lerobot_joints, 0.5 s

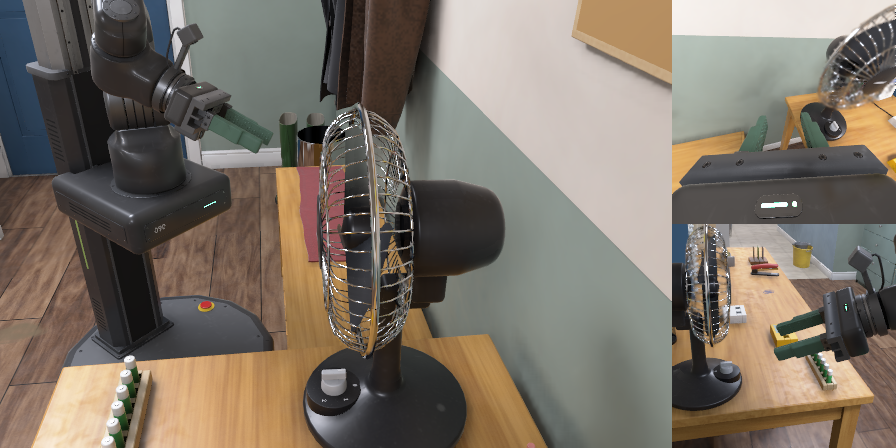R joints 34 13 108 82 51 57, 486 -90 270, 82 37 -43, 48 -85 19, 48. Torso joints 383. Camera 1060 -639 585, -53 68 -50, 79 62 0
{"j1.pos": 33.5, "j2.pos": 13.3, "j3.pos": 108.4, "j4.pos": 81.6, "j5.pos": 50.5, "j6.pos": 56.6, "grip.pos": 44, "t1.pos": 382.7}

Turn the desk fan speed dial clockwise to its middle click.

{"j1.pos": 40.0, "j2.pos": 31.6, "j3.pos": 92.3, "j4.pos": 71.3, "j5.pos": 61.6, "j6.pos": 56.7, "grip.pos": 44, "t1.pos": 382.7}
